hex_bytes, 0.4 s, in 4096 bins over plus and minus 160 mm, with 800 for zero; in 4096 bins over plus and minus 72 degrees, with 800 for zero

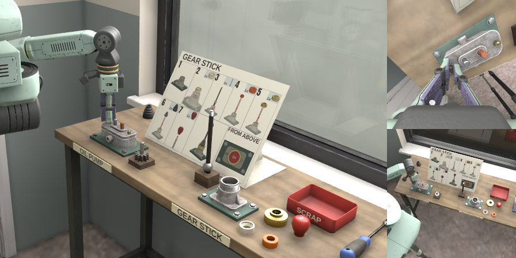R -232 626 1501, 0 100 0, 23 0 -97, 8. Base. Camera 700, 2 40 92, 100 -5 0

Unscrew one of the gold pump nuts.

80D7F6803801801290FFF800800800
